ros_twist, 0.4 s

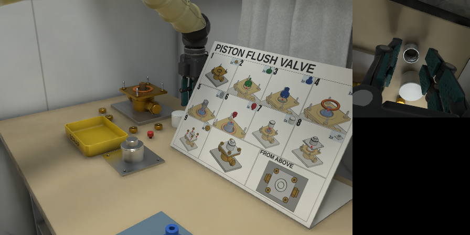R 960 94 55, 0 0 -100, 2 -100 0, 40. Camera 332 -757 437, 51 77 -38, 83 -55 0

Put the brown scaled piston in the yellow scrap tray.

twist: {linear: {x: -0.054, y: 0.071, z: 0.161}, angular: {x: 0.00, y: 0.00, z: 0.00}}
gripper: {position: 0.043}
